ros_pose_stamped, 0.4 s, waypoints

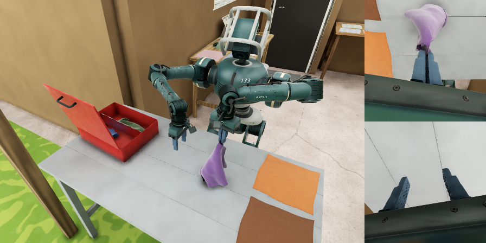R 499 -96 130, 0 0 -100, 100 1 0, 60. L 486 109 244, 0 -1 -100, -16 -99 1, 3. Base. Camera 1115 339 833, -66 -45 -60, -55 84 -2
right_pose: {position: {x: 0.4986, y: -0.0963, z: 0.1302}, orientation: {x: 0.703, y: 0.712, z: 0.000, w: 0.001}}
right_gripper: {position: 0.0602}
left_pose: {position: {x: 0.4858, y: 0.1086, z: 0.2437}, orientation: {x: 0.997, y: -0.081, z: 0.000, w: 0.006}}
left_gripper: {position: 0.0025}
base: {forward: 0.0000, left: 0.0000, turn_left: 0.000}

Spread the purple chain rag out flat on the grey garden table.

right_pose: {position: {x: 0.4924, y: -0.0862, z: 0.1321}, orientation: {x: 0.722, y: 0.691, z: 0.039, w: -0.012}}
left_pose: {position: {x: 0.4874, y: 0.1072, z: 0.2498}, orientation: {x: 0.998, y: -0.062, z: 0.000, w: 0.006}}
left_gripper: {position: 0.0030}
base: {forward: 0.0000, left: 0.0006, turn_left: 0.000}
